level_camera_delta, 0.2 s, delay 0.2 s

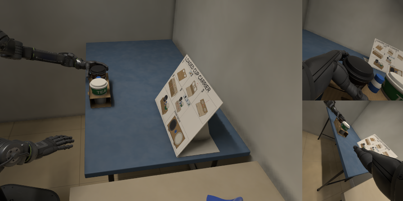R -317 673 597, 11 98 17, 52 -20 83, 25, tips 47 87 63, 23 120 81, 4 129 85, -15 122 81, -33 101 74. L -272 695 1252, 61 35 -71, -79 16 -60, 81, tips 13 23 96, 18 -102 96, 3 -102 98, -10 -103 95, -24 -99 77. Base. Camera 1550, 2 57 82, 100 -4 0

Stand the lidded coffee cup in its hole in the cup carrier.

R500500500500500500501r500500500l499501498 L484473527t500500500i500500500m500501500r500500500l500500500 B500500500
